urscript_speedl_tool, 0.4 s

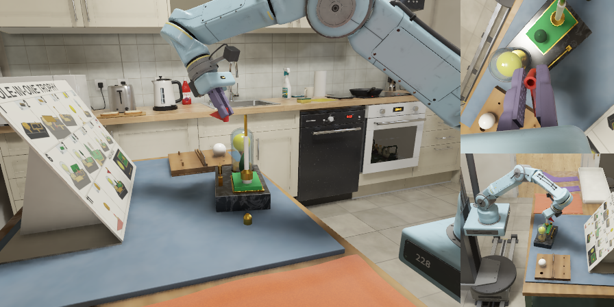R -16 82 635, 43 87 -25, -50 0 -86, 12. Base. Camera 279, -1 27 96, 100 4 0

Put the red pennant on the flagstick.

speedl(in_tool([0.102, 0.035, -0.011, -0.63, 0.00, 1.11]), a=5)
rq_move(247)
set_base([0.000, 0.000, 0.000])
